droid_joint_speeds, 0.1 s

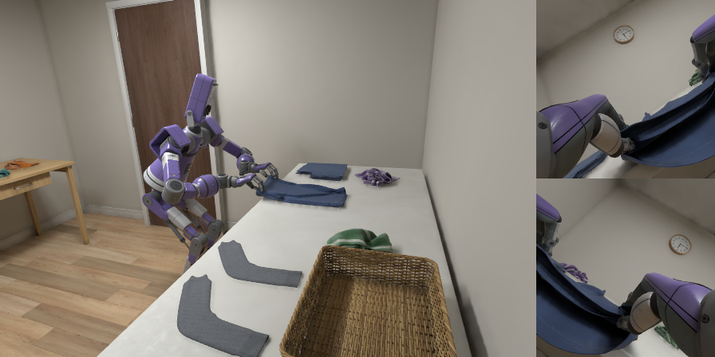R joints 74 51 -71 125 -35 -61 90, 569 -108 825, 76 11 -64, 63 9 77, 0, tips 15 36 125, 21 51 126, 6 50 126, -13 47 122. L joints 72 47 -69 125 -36 -62 86, 570 93 825, 76 -10 -64, -63 9 -77, 0, tips 15 -35 125, 21 -50 126, 5 -50 126, -13 -47 122. Torso joints 289. Base. Camera 1187 -1627 1393, -34 89 -30, 94 34 -5

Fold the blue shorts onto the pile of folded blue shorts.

[0.57, 0.03, 0.11, 0.13, 1.26, -0.18, -0.56, 1.00, 0.000, 0.000, 0.000, 0.000, 0.000, 0.000, 0.000, 0.000, 0.000, 0.000, 0.000, 0.000, 0.56, 0.02, 0.14, 0.14, 1.29, -0.26, -0.56, 1.00, 0.000, 0.000, 0.000, 0.000, 0.000, 0.000, 0.000, 0.000, 0.000, 0.000, 0.000, 0.000, 0.003, 0.000, 0.000, 0.00]
